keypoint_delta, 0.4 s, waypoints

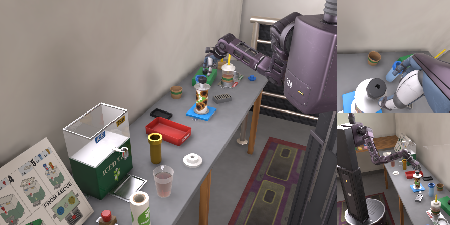R 172 618 1416, -22 97 -5, -23 0 97, 34, tips 13 8 105, 13 72 106, 5 37 62, -8 34 55, -18 33 49. Base. Camera 845, -1 51 86, 100 2 0

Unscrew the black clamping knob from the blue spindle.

R458514489553506508550506516t500497500i500502500m500500500r500500501l500500500 B500500500
